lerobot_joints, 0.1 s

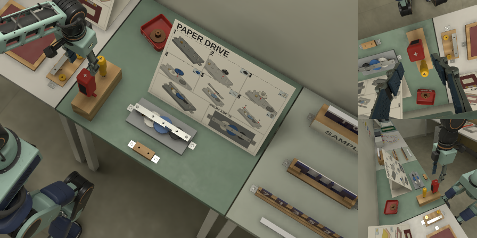R joints 17 -5 1 119 -1 65 -14, 356 -93 294, 1 -2 -100, 2 100 -2, 63. Torso joints 328. Base. Camera -175 -644 1746, 34 15 -93, 52 -85 6
{"j1.pos": 16.8, "j2.pos": -5.4, "j3.pos": 1.4, "j4.pos": 119.3, "j5.pos": -0.6, "j6.pos": 65.1, "j7.pos": -14.0, "grip.pos": 46, "t1.pos": 327.5, "forward.pos": 0.0, "left.pos": 0.0, "turn_left.pos": 0.0}

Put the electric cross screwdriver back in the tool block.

{"j1.pos": 16.8, "j2.pos": -5.6, "j3.pos": 1.4, "j4.pos": 119.1, "j5.pos": -0.6, "j6.pos": 65.4, "j7.pos": -14.1, "grip.pos": 48, "t1.pos": 327.5, "forward.pos": 0.0, "left.pos": 0.0, "turn_left.pos": 0.0}
